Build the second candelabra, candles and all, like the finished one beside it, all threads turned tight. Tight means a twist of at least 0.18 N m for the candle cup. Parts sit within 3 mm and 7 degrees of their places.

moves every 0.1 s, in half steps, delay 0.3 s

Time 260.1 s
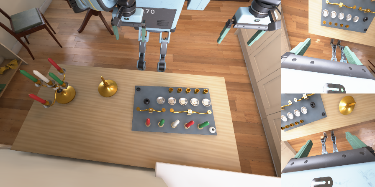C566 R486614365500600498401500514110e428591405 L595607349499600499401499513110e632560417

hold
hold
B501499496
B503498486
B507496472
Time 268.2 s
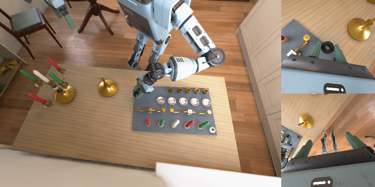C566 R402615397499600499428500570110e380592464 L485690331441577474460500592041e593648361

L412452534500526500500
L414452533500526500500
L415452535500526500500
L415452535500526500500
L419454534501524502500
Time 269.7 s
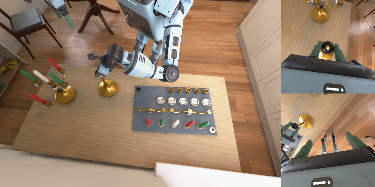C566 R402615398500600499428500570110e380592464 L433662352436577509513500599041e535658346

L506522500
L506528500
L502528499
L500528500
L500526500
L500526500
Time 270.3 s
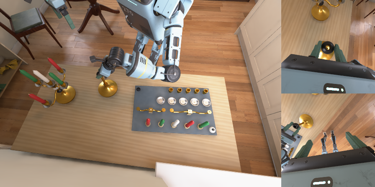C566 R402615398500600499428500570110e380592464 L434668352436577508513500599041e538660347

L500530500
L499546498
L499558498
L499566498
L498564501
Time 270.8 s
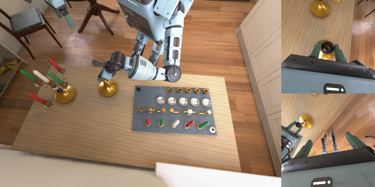C566 R402615398500600499428500570110e380592464 L434675352436577509513500599041e540662349

L498550501
L497536499
L499522498
L497514499
L498506501
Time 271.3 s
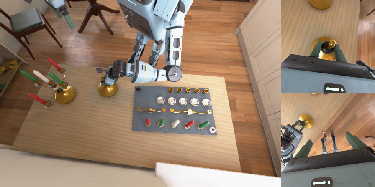C566 R402615398500600499428500570110e380592464 L435691352436577508513500599041e543668354

hold
hold
L498502501500502500515
hold
L497502499500500500500
hold
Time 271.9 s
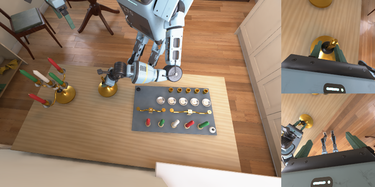C566 R402615398500600499428500570110e380592464 L435693352436577509513500599043e544669354

hold
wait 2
L500492500
L502482499
L502468499
L501460502
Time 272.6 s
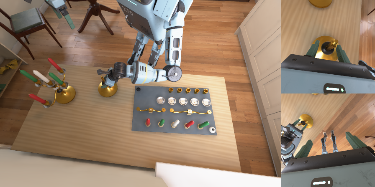C566 R402615398500600499428500570110e380592464 L434692352436577509513500599056e543669354

L501466502
L500476500
hold
hold
L500500500
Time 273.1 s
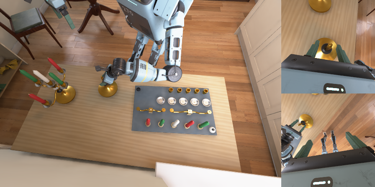C566 R402615398500600499428500570110e380592464 L434684352436577509513500599056e542666352

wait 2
L498498501e504482488
Le511462472
Le513452467
L500502500e512452470
L498500501500502500500e508450471
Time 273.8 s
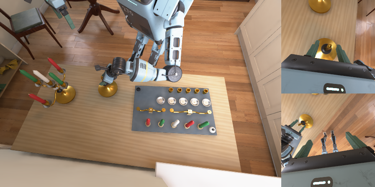C566 R402615398500600499428500570110e380592464 L434683352436577508513500599056e543662349

Le507452474
L501500502e506452476
Le504452477
Le500452478
Le499454481
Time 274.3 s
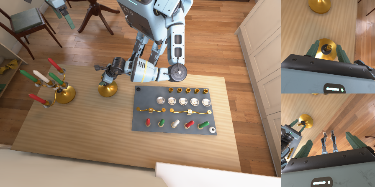C566 R402615398500600499428500570110e380592464 L434684352437577509513500599056e545651342

L498498501e499458485
Le497476493
L500500500
hold
hold
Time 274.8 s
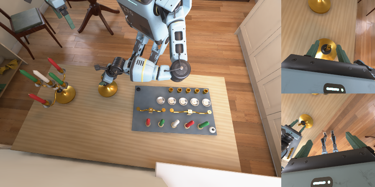C566 R402615398500600499428500570110e380592464 L434684352436577509513500599056e545639337

hold
L504486499499500498500
L511476496499500496500
L540478487498500494500
L572490476499498492500
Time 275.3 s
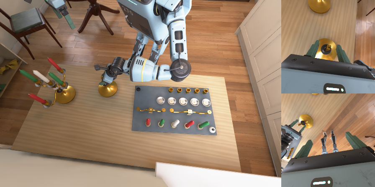C566 R402615398500600499428500570110e380592464 L435683352437577509513500599056e545637337

L593498469499498492500
L602508465499500492486
L604514464500500489500
L604514464500498489500
L604512464500498489500
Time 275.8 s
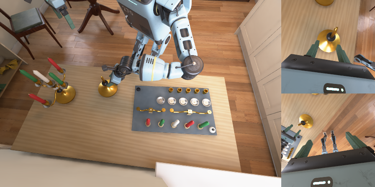C566 R402615398500600499428500570110e380592464 L451680346441581507512500599056e557633337

L604512464498500490500
L604512464498500490500
L604512464501498491500
L603512462501498491500
L604512464500500489500
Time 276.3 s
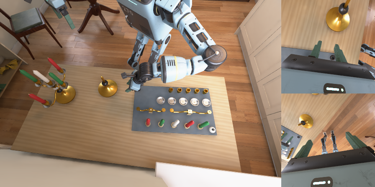C566 R402615398500600499428500570110e380592464 L479683336449586505511500599042e580625344

L604512464500500489500
L604512464500498489500
L604512464498498490500
L602512465498498490500e532478533
L602512465501498491500
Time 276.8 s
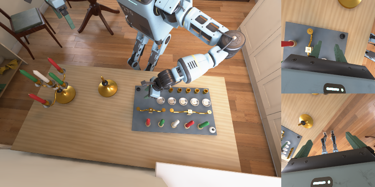C566 R402615398500600499428500570110e380592464 L511686325457590504509499600042e599613356

L604512464501500491500
L605512466500500489500
L602510465498498490500
L604512464498498490500
L604512464500498489500
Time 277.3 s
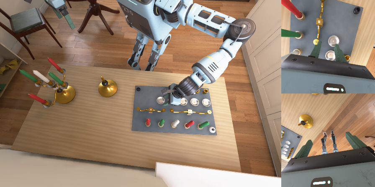C566 R402615398500600499428500570110e380592464 L539689315465594503508500600042e606607364

L596510465501498491500
L587510469499498492500
L565508479
L540504487500500496500
L519502493
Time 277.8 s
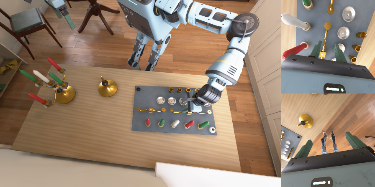C566 R402615398500600499428500570110e380592464 L563692306472596502506500600042e608605367

hold
hold
hold
hold
L504512500
L509528501500498500500
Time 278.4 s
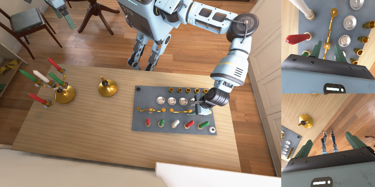C566 R402615398500600499428500570110e380592464 L571693304475597502506500600042e608605367

L511540500
L511544500498498501500
L506532500
L502516499
L500506500
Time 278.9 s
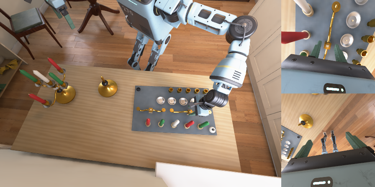C566 R402615397500600499428500570110e380592464 L573700304474597501505500600042e606607365

hold
hold
L500500500502500499468
hold
hold
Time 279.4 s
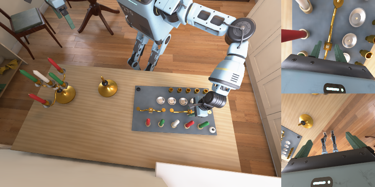C566 R402615398500600499428500570110e380592464 L574703304474597501505501600042e606607364

hold
hold
L500496500
L500494500
L500492500
L500492500
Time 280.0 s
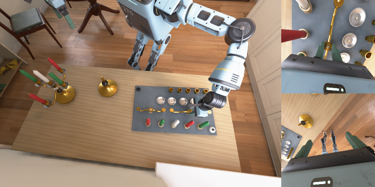C566 R402615397500600499428500570110e380592464 L574702304475597501505500600023e606607364

hold
L500498500
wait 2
L500486500e509504512
L500470500e510494515
L498450501e511484517
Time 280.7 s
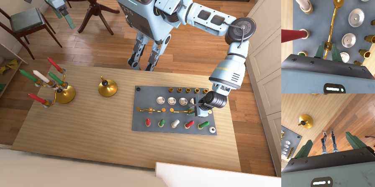C566 R402615397500600499428500570110e380592464 L574701304475597501505500600023e606607364

L493438505500502500500
L473422508
L451420517500504500500
L426436524
L408456529500504500500
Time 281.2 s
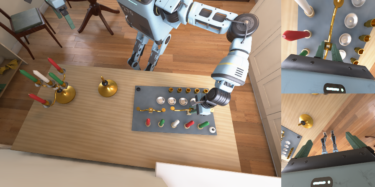C566 R402615397500600499428500570110e380592464 L573692304475597501505500600023e609605368

L401470532500504500500
L396476531498504501500
L397478533
L399478533501504502500
L397478533501504502500
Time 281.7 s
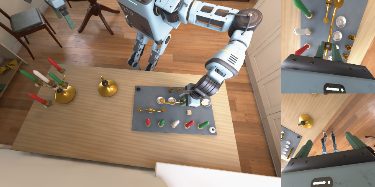C566 R402615397500600499428500570110e380592464 L549676312475597502509500600023e608603368

L397478533500504500500
L396476531500504500500
L396476531
L397478533499502503500
L397476533499504503500
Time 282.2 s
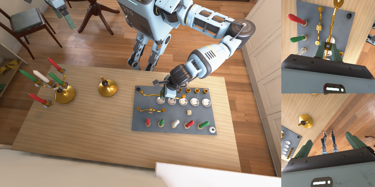C566 R402615397500600499428500570110e380592464 L521671321475597503512500599023e599610356

L399476533e420534447
L397478533500504500500
L397476533
L397476533501504502500
L397476533501504502500
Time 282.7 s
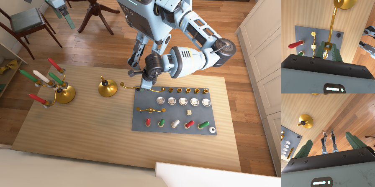C566 R402615397499600499428500570110e380592464 L494665330475597504515500599023e579621342

L397478533501504502500
L397478533498504501500e390502480
L398478535498504501500e392496488
L398476535501504502500e391492495
L402480534501504502500
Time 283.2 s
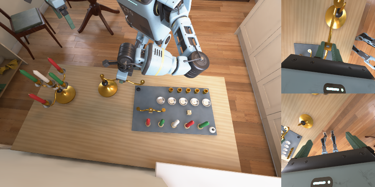C566 R402615397499600499428500570110e380592464 L468660338475597505519500598023e556626335

L408494529500504500500
L420510526
L453524516501502502500
L482526505
L500518500
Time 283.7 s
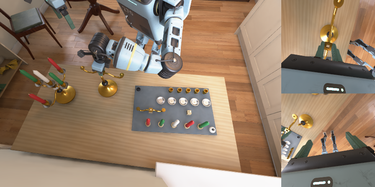C566 R402615398500600499428500570110e380592464 L439656348476597506523500597023e523625336

L502506499500502500500
hold
hold
hold
hold
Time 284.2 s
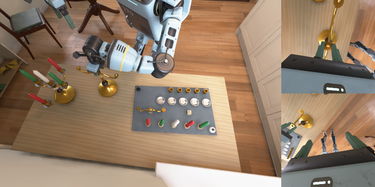C566 R402615397500600499428500570110e380592464 L435660350475597506524500597023e522627336

hold
L501510504
L505522509500498500500
L506534510
L507538508
L504536505
L501530504
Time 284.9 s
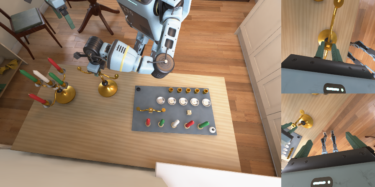C566 R402615398500600499428500570110e380592464 L435663351475597506523500597023e523629337

L501524502
L500522500
L500524500
L500532500
L500550500
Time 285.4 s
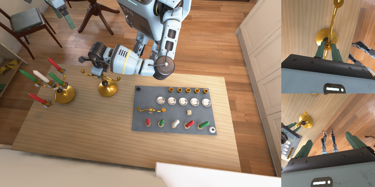C566 R402615398500600499428500570110e380592464 L436672352475597506523500597023e524634337

L500572500
L498552501e504516505
L501530502
L499520503
L500514500
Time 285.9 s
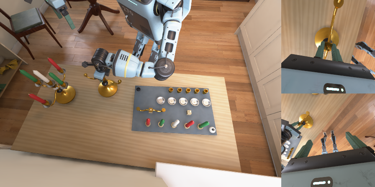C566 R402615397500600500428500570110e380592464 L436684352475597506523499597024e525638338

hold
hold
hold
L498500501500500500511
hold
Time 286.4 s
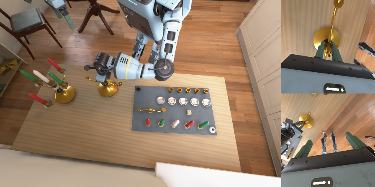C566 R402615397500600499428500570110e380592464 L436688352475597506523500597023e526640339

hold
hold
hold
hold
hold
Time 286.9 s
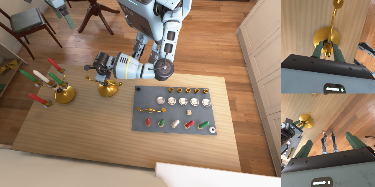C566 R402615398500600499428500570110e380592464 L436688352475597506523500597034e525640339

L502486499
L502468499500498500500
L507438497500494500500
L517416494500490500500
L538412483500486500500
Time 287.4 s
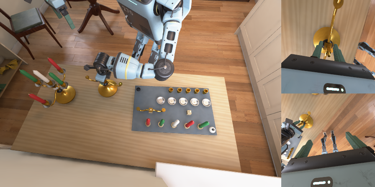C566 R402615398500600499428500570110e380592464 L436687352475597506523500597034e525639339

L562424472500484500519
L582446462500486500500e578468485
L595470457500486500500e595474491
L600488455500486500500
L600496453500488500500
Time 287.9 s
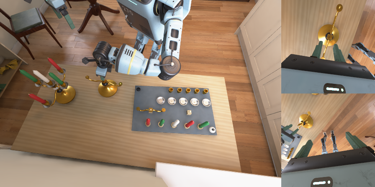C566 R402615398500600499428500570110e380592464 L444667348474597503513500599042e532631335

L602502454501490497500
L604502453501490497500
L602500454500488500500
L602500454500488500500
L602502454500488500500
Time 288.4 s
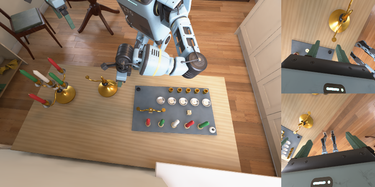C566 R402615398500600499428500570110e380592464 L474663334474597500500500600053e565625337

L602502454499488498500
L602500454499488498500
L600500455502488499500
L602502454502488499500
L602502454500490500500
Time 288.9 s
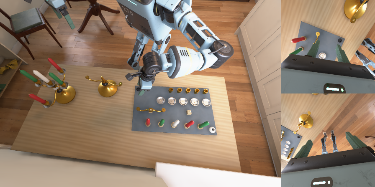C566 R402615398500600499428500570110e380592464 L499663323474597497490500599053e586618346

L602500454500490500500
L602500454500488500500e534478538
L600502455502488499500e528484534
L600500455500488500500
L603502456499488498500
